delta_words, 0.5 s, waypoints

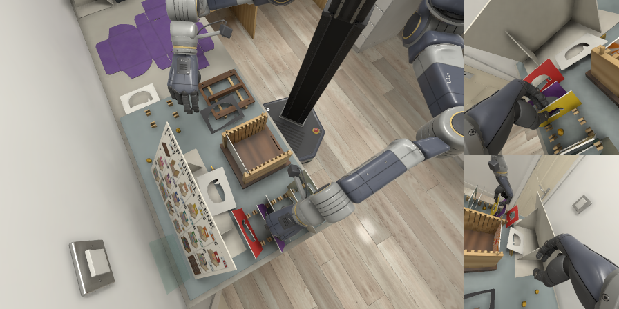R -116 543 347, -3 99 -15, -7 -15 -99, 22, tips 15 28 124, 23 65 126, 6 65 125, -10 40 66, -21 39 60. L 133 695 35, 16 98 8, 88 -18 43, 8, tips 15 -35 124, 24 -58 125, 6 -59 125, -10 -40 66, -21 -39 60. Base. Camera 813, -1 94 33, 100 1 0

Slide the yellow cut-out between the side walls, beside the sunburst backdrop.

R close 1t500500500i500500500m500500500r500500500l501500500 L right 0 close 8t501491499i500507500m500509499r500501500l500500500 B500500500
